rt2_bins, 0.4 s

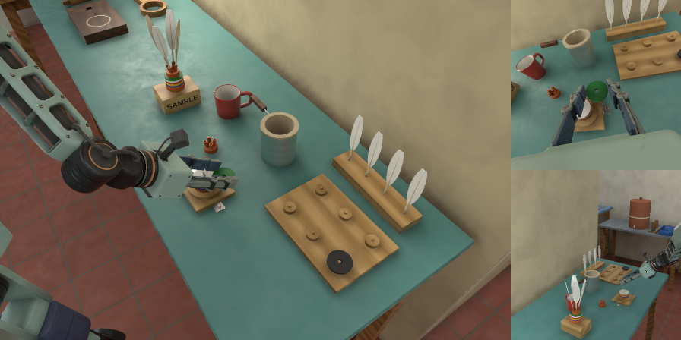R 391 383 97, 57 53 -63, 68 -73 0, 48. Base. Camera 504 -118 693, -5 65 -75, 100 7 0

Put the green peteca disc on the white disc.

0 95 143 124 128 128 151 175 128 128 128
